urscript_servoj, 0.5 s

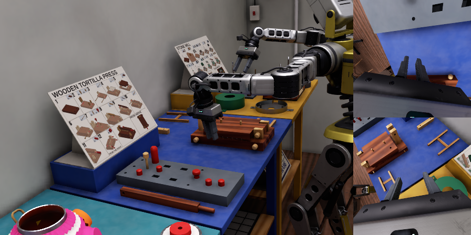R joints 92 17 -81 72 113 -67 -38, 520 62 236, 0 65 -76, 100 0 0, 56. L joints 88 115 -88 94 96 -97 72, 189 592 132, -9 -13 -99, 100 2 -9, 20. Torso joints 420. Base. Camera -726 1443 643, 75 -57 -33, -63 -77 -9
servoj([1.6066, 0.3047, -1.4160, 1.2581, 1.9719, -1.1652, -0.6686]) # right
rq_move(125) # right
servoj([1.5319, 2.0014, -1.5377, 1.6480, 1.6792, -1.6971, 1.2516]) # left
rq_move(210) # left
set_torso([0.420])
set_base([0.000, 0.000, 0.0000])

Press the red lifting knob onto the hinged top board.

servoj([1.5108, 1.9901, -1.5769, 1.2262, 1.6222, -1.5342, 1.1586]) # left
set_base([0.000, 0.000, 0.0002])
